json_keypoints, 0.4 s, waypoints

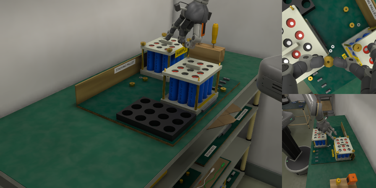R 611 61 205, 9 27 -96, 98 -19 4, 17, tips 0 -22 157, 30 96 176, 0 18 159, -30 94 176. Base. Camera -393 843 623, 77 -45 -45, -50 -87 2
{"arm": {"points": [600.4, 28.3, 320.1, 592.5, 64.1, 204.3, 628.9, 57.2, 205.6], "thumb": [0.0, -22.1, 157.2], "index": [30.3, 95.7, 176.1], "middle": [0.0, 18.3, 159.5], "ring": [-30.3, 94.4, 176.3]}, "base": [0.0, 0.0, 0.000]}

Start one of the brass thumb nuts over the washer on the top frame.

{"arm": {"points": [574.4, 13.0, 305.5, 592.0, 42.0, 189.9, 608.0, 26.7, 190.6], "thumb": [0.0, -16.0, 154.6], "index": [30.3, 95.3, 176.3], "middle": [0.0, 7.4, 154.5], "ring": [-30.3, 94.4, 176.2]}, "base": [-0.2, 0.0, 0.000]}
